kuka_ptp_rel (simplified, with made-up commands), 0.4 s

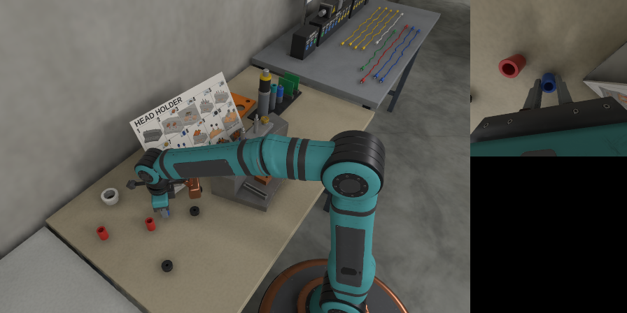R joints -50 7 109 0 64 150, 471 485 23, 0 0 -100, 98 -18 0, 26. Base. Camera -211 488 949, 65 -24 -72, -35 -94 1

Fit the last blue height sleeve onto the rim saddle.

PTP_REL {A1 1.18, A2 -2.51, A3 -3.95, A4 0.02, A5 6.45, A6 -1.20}
GRIP(0.0)
